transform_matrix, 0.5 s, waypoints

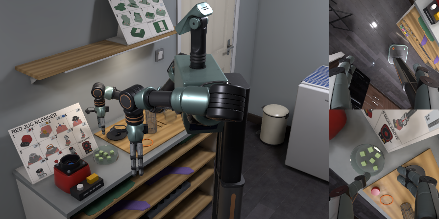R 513 -396 157, 0 0 -100, 19 -98 0, 59, tips 0 -39 145, 12 37 147, -12 37 147. L 314 325 445, 0 0 -100, 0 -100 0, 126, tips 0 75 145, 12 -74 147, -12 -74 147. Base. Camera 291 1334 1158, -7 -88 -46, -100 8 -2
right matrix: 0.981 0.194 -0.001 0.513 0.194 -0.981 0.000 -0.396 -0.001 -0.001 -1.000 0.157; gripper: 0.059; thumb: 0.000 -0.039 0.145; index: 0.012 0.037 0.147; middle: -0.012 0.037 0.147
left matrix: 1.000 0.000 -0.002 0.314 0.000 -1.000 0.001 0.325 -0.002 -0.001 -1.000 0.445; gripper: 0.126; thumb: 0.000 0.075 0.145; index: 0.012 -0.074 0.147; middle: -0.012 -0.074 0.147
base: 0.000 0.000 0.000

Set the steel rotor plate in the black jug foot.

right matrix: 0.983 0.186 -0.002 0.507 0.186 -0.983 0.000 -0.405 -0.002 -0.001 -1.000 0.154; index: 0.012 0.038 0.147; middle: -0.012 0.038 0.147
left matrix: 1.000 0.000 -0.002 0.314 0.000 -1.000 0.000 0.326 -0.002 0.000 -1.000 0.445
